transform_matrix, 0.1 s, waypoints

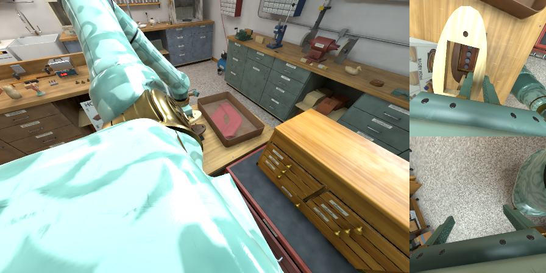R 16 -340 734, -37 -26 -89, 9 94 -31, 110. L 144 571 1018, -1 0 -100, 18 -98 0, 22. Base. Head 69 48. Camera 61 74 1482, 24 62 -75, 93 -36 0
right matrix: -0.924 0.093 -0.371 0.016 0.199 0.945 -0.260 -0.340 0.327 -0.314 -0.891 0.734; gripper: 0.110
left matrix: 0.984 0.179 -0.005 0.144 0.178 -0.984 -0.002 0.571 -0.005 0.001 -1.000 1.018; gripper: 0.022
base: 0.000 0.000 0.000
head: 1.207 0.845

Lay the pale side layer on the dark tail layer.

right matrix: -0.926 0.095 -0.366 0.016 0.199 0.946 -0.257 -0.340 0.322 -0.311 -0.894 0.734
left matrix: 0.984 0.179 -0.006 0.144 0.179 -0.984 -0.001 0.571 -0.006 0.000 -1.000 1.004; gripper: 0.000
base: 0.000 0.000 -0.001
head: 1.196 0.847
